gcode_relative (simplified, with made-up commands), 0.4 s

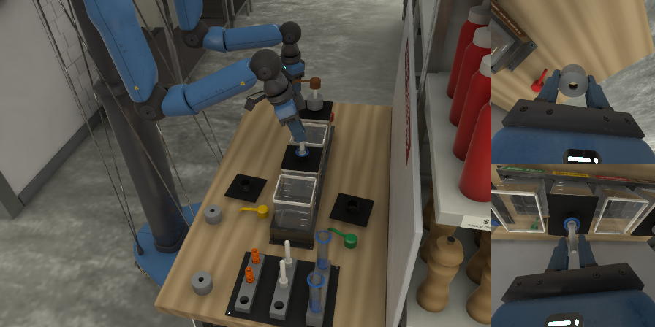R 489 -146 234, 33 8 -94, -25 97 0, 23. L 388 266 107, 0 1 -100, -67 74 0, 49. Base. Camera 656 -1042 920, -26 71 -65, 96 26 -10

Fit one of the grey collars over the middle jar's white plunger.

T1 G91 G1 X3.7 Y-14.5 Z47.4 A0.0 B-0.1 C-1.7 S22.5
T2 G91 G1 X76.1 Y-45.5 Z61.9 A-0.2 B-0.2 C13.3 S35.4
